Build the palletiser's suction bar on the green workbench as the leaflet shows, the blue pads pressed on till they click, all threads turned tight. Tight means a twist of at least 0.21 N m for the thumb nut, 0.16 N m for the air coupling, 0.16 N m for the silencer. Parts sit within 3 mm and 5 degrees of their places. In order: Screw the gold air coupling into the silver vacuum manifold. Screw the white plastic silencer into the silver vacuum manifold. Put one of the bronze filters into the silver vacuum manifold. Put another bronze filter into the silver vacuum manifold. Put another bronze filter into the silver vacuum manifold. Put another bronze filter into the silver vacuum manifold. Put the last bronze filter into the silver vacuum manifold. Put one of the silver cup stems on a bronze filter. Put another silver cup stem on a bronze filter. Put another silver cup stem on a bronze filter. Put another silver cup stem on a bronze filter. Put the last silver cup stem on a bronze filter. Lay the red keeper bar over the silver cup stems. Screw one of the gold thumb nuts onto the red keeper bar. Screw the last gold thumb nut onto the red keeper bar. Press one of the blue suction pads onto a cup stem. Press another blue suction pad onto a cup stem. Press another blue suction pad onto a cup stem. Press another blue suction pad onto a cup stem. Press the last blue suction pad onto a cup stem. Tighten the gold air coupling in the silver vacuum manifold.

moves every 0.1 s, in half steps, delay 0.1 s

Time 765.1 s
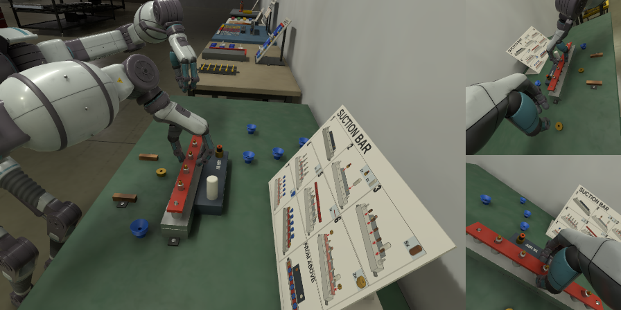C533 R474604405499600502600501497028t521533653i534582655m509582655e381559309 L457582486500600500433500574018t521461653i534423655m509423654e376563591

R500504500t502520494
R500508500
R500510500
R500510500
R500508500
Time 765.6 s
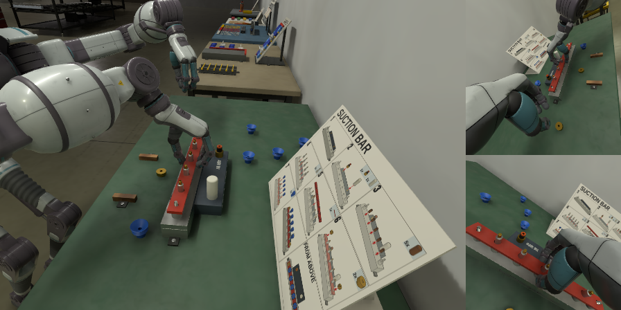C533 R474606405500600501600500497028t521533653i534582655m509582655e381560309 L457582486500600500433500574018t521461653i534423655m509423654e376563591

hold
hold
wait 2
Rt501518496i499491498m499490497
Rt500508498i500496499m500496499
R500498500t500499500i500501500m501500500
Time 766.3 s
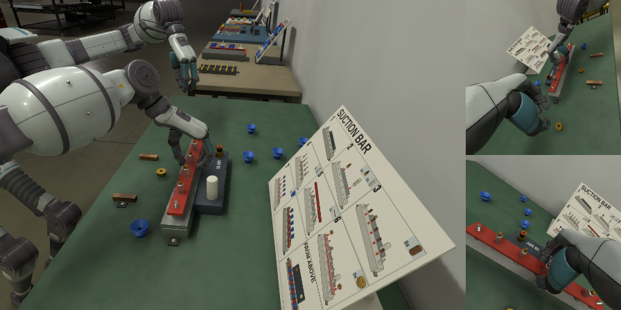C533 R474607405500600501600500497029t521533653i534582655m509582655e381560309 L457582486500600500433500574018t521461653i534423655m509423654e376563591

Rm500501500
R500498500i500501500
Rt500500499i500501500m499501500
Rt500499500i500502500m500502500
Rt500495500i500505500m500507499
Rt500493500i500505500
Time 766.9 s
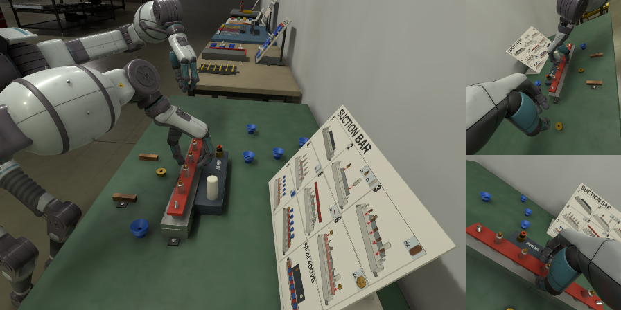C533 R474607405500600501600500497036t521530653i534586655m509586655e381560309 L457582486500600500433500574018t521461653i534423655m509423654e376563591

Rt500495501i500504500
Rt500499500
R498500500
hold
hold
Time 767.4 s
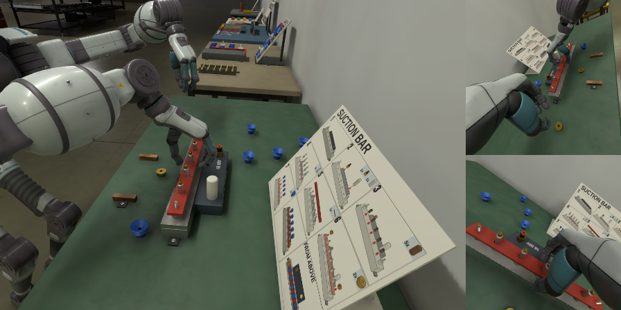C533 R474607405500600501600500497044t521526653i534590655m509591654e381560309 L457582486500600500433500574018t521461653i534423655m509423654e376563591

hold
R500486500
R500468500
R500444500e499462506
R494432501498502500500
R464434508
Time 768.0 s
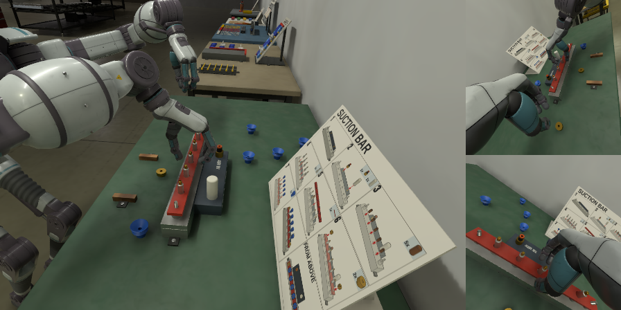C533 R474598404500600501600500497044t521526653i534590655m509591654e381554310 L457582486500600500433500574018t521461653i534423655m509423654e376563591

R430456516
R413498519e480492476
R411540519e485508481
R428570516e489524482
R449574513
